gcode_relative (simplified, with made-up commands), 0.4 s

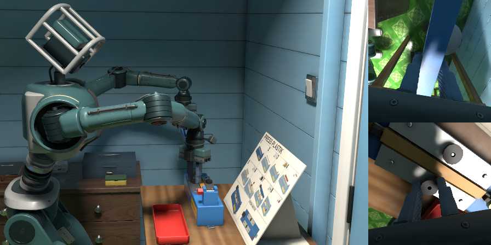R 498 -64 899, 0 0 -100, 71 -71 0, 24. L 519 406 972, 0 -1 -100, 100 -1 0, 25. Base. Camera 230 -1763 1477, 13 97 -21, 99 -13 2

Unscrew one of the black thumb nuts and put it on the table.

T1 G91 G1 X0.0 Y0.0 Z0.0 A0.0 B0.0 C51.1 S0.0
T2 G91 G1 X0.0 Y0.0 Z0.0 A0.0 B0.0 C0.0 S0.1
